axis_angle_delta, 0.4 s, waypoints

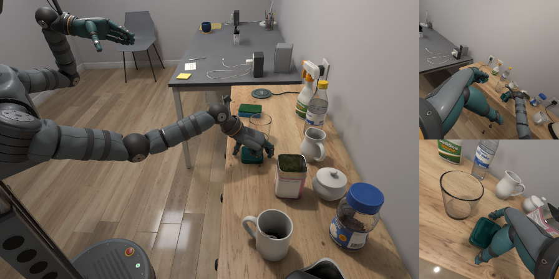R 634 -312 16, 11 11 -99, 71 -71 0, 96, tips 15 -12 123, 24 105 125, 7 107 125, -10 40 66, -21 39 59. L 401 64 382, 16 -86 -49, -99 -15 -6, 96, tips 15 12 123, 21 -106 124, 4 -106 125, -13 -107 122, -28 -104 102. Camera 137 -755 590, 47 64 -61, 77 -63 -7

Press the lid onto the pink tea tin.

right position: 0.0 0.0 0.1; rotation: -0.76 0.64 -0.13 0.4; gripper: 7.6; thumb: 0.0 1.8 0.1; index: 0.0 -1.3 0.0; middle: 0.0 -1.3 0.0; ring: 0.0 0.0 0.0; little: 0.0 0.0 -0.1
left position: 0.0 0.0 0.0; rotation: 0.35 -0.93 0.12 0.1
